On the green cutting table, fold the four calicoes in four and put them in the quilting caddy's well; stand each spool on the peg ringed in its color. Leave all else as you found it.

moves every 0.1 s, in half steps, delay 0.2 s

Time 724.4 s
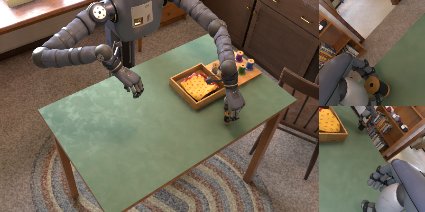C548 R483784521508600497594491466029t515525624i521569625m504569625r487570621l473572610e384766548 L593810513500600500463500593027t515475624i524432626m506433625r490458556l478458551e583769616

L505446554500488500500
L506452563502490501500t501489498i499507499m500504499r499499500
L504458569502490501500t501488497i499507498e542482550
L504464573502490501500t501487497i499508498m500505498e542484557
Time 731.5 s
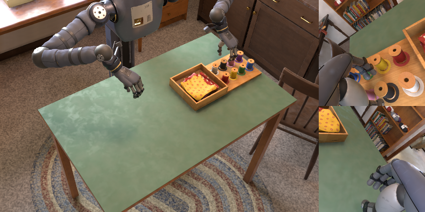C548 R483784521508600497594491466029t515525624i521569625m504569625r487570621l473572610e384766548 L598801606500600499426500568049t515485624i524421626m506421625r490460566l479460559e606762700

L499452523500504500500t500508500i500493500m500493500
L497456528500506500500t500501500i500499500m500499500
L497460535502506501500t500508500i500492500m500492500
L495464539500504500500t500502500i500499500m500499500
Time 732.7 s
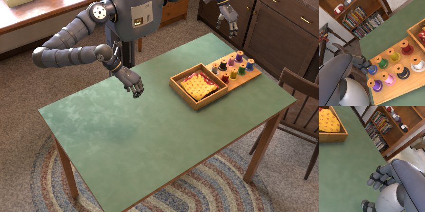C548 R483784521508600497594491466029t515525624i521569625m504569625r487570621l473572610e384766548 L596777627499600500434500575080t515500625i524406626m506406625r490460566l478461560e595748724

hold
hold
hold
hold
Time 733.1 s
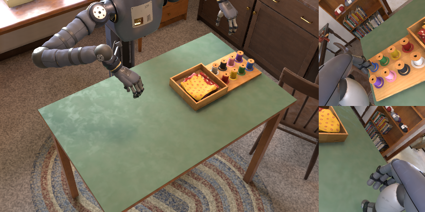C548 R483784521508600497594491466029t515525624i521569625m504569625r487570621l473572610e384766548 L595776630500600499434500575080t515501625i524406626m506406625r490460566l478461560e591746728

R494500506t500495500i500505500m500505500r500505500l500505500
R488496511l500504500
R479492518t500491500i500509500m500509500r500509500l500509500
R471488522t500496500i500503500m500503500r500503500l500503500
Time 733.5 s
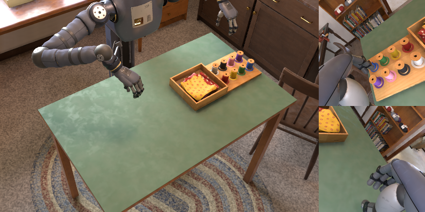C548 R483784521508600497594491466031t515524624i521570625m504570625r487571621l473573610e383765548 L596776630500600500434500575080t515501625i524406626m506406625r490460566l478461560e592746728

R468488525t500490500i500510500m500510500r500509500l500510500
R471488524t500497500i500503500m500503500r500503500l500503499
R473488524t500490500i500510500m500510500r500510500l500509499
R471488524t500492500i500508500m500508500r500508500l500507499
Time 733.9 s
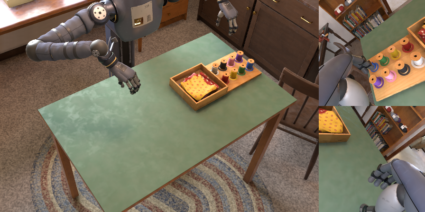C548 R478781525508600496594491466048t515516624i521578625m504578625r487579621l472582610e377758553 L596776630500600500434500575080t515501625i524406626m506406625r490460566l478461560e592746728

R469488523
R471490524
R476492519
R484494516t500499500
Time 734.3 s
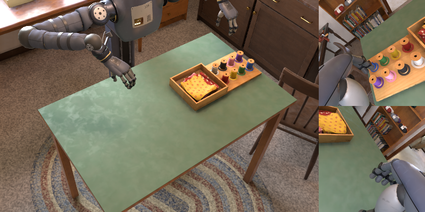C548 R472778530508600496594491466066t515507624i521588626m504588625r487588621l472591609e369746562 L596776630500600500434500575080t515501625i524406626m506406625r490460566l478461560e592746728

R491498508
hold
hold
hold
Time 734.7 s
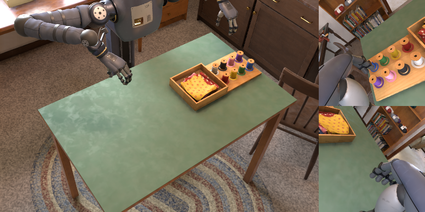C548 R468776534508600496594491466070t515504624i521589626m504589625r487589621l473590609e366739569 L596776630500600500434500575080t515501625i524406626m506406625r490460566l478461560e592746728

hold
hold
hold
hold
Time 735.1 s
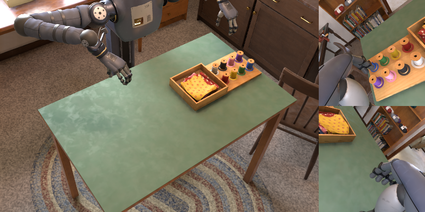C548 R468776534508600497594491466070t515504624i521589626m504589625r487589621l473590609e366739569 L596776630500600500434500575080t515501625i524406626m506406625r490460566l478461560e592746728

hold
hold
hold
hold
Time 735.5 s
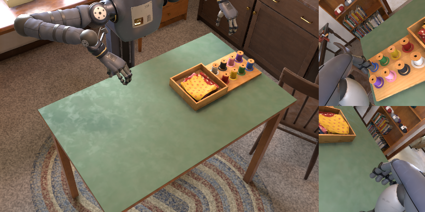C548 R468776534508600497594491466070t515504624i521589626m504589625r487589621l473590609e366739569 L596776630500600500434500575080t515501625i524406626m506406625r490460566l478461560e592746728

done
